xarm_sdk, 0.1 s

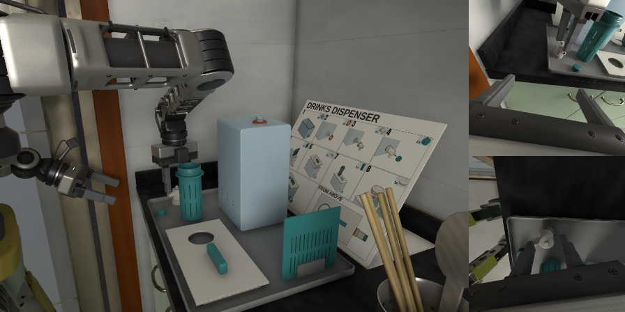R 408 63 883, 0 0 -100, 100 3 0, 44. L 263 151 880, 83 -32 -45, -36 -93 0, 110. Base. Camera 59 -656 1205, 58 76 -29, 80 -60 -1
right.set_servo_cartesian([408.3, 63.0, 883.0, -180.0, -0.1, 91.5])
right.set_gripper_position(342)
left.set_servo_cartesian([262.9, 151.4, 879.7, 179.8, -63.1, -21.0])
left.set_gripper_position(850)
base.move(0.0, 0.0, 0.0)

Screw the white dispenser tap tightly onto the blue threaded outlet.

right.set_servo_cartesian([408.5, 62.9, 883.0, -180.0, -0.1, 91.5])
right.set_gripper_position(33)
base.move(-0.2, 0.0, 0.0)
